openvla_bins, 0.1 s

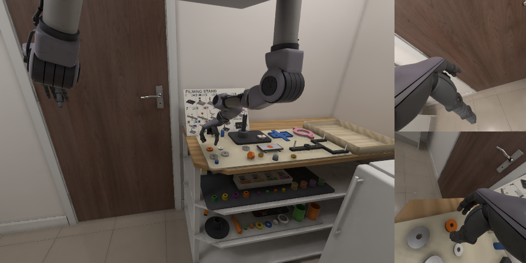R 63 51 945, 0 92 39, -83 -22 52, 52, tips 15 13 124, 24 80 125, 5 80 125, -11 40 66, -27 38 59. L -600 -131 818, -1 92 38, 44 35 -83, 96, tips 15 12 123, 26 -105 124, 5 -106 125, -16 -106 122, -40 -102 103. Base. Camera 471, 1 -92 -38

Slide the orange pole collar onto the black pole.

128 131 129 128 128 128 140 128 128 128 128 128 128 128 128 128 128 128 128 128 128 128 128 128 128 128 128 128 255 128 128 128 128 128 128 128 128 128 128 128 128 128 128 128 128 128 128
